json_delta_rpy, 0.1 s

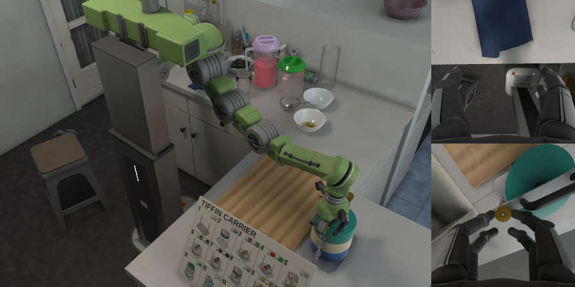R -43 -797 203, 0 1 -100, 89 -45 -1, 25, tips 18 -20 147, 18 21 147, -18 16 147, -18 -17 147. L 459 263 151, 0 0 -100, 0 -100 0, 126, tips 18 74 147, 18 -74 147, -18 -74 147, -18 74 147. Base. Camera -818 -1088 1253, 54 52 -66, 66 -75 -5

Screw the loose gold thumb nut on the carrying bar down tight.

{"right": {"position": {"x": -2.6, "y": 2.0, "z": -0.9}, "rotation": {"roll": 0.1, "pitch": 0.0, "yaw": -8.5}, "grip": 0.06, "thumb": {"thumb_x": 1.0, "thumb_y": 3.9, "thumb_z": -2.1}, "index": {"index_x": 0.0, "index_y": -6.8, "index_z": -3.0}, "middle": {"middle_x": 0.0, "middle_y": -5.5, "middle_z": -3.0}, "ring": {"ring_x": 0.0, "ring_y": 7.1, "ring_z": -3.2}}}
